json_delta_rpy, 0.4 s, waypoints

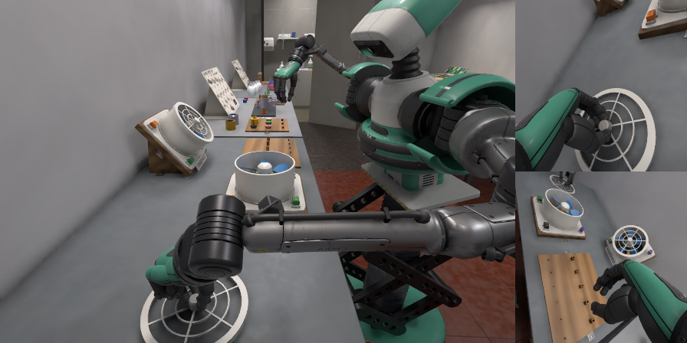R 303 -358 1053, 1 1 -100, 83 56 2, 17, tips 15 31 125, 24 63 126, 7 63 125, -10 40 66, -21 39 59. L 596 360 876, -1 -1 -100, -65 76 0, 13, tips 15 -33 124, 24 -60 125, 5 -60 125, -10 -40 60, -21 -40 55. Camera 523 656 1237, -9 -90 -43, -99 11 -1

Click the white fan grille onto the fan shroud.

{"right": {"position": {"x": 0.1, "y": 0.0, "z": 0.0}, "thumb": {"thumb_x": 0.0, "thumb_y": -0.8, "thumb_z": 0.0}, "middle": {"middle_x": 0.0, "middle_y": 0.1, "middle_z": 0.0}, "ring": {"ring_x": 0.0, "ring_y": 0.0, "ring_z": 0.2}, "little": {"little_x": 0.1, "little_y": 0.6, "little_z": -0.8}}, "left": {"position": {"x": 0.1, "y": 0.1, "z": 2.7}, "grip": 0.00, "thumb": {"thumb_x": 0.9, "thumb_y": -16.6, "thumb_z": -5.9}, "index": {"index_x": -1.1, "index_y": 8.8, "index_z": -3.0}, "middle": {"middle_x": 0.1, "middle_y": 8.1, "middle_z": -3.9}, "ring": {"ring_x": 0.0, "ring_y": -1.1, "ring_z": -2.8}, "little": {"little_x": -0.2, "little_y": -1.2, "little_z": -3.0}}}
